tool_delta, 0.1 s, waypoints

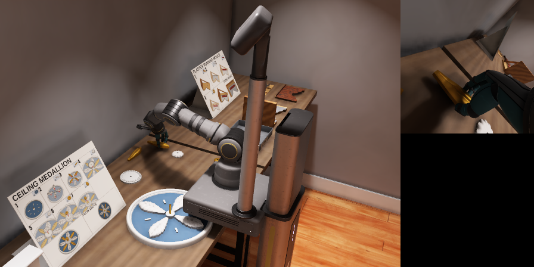R -153 1116 1906, 0 100 0, 42 0 91, 25, tips 13 19 104, 18 57 105, 4 57 105. Base. Camera 1146, 2 48 88, 100 -4 0

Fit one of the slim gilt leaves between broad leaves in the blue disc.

R473405477500500465485t501511498i500492498m500497499 B500500500
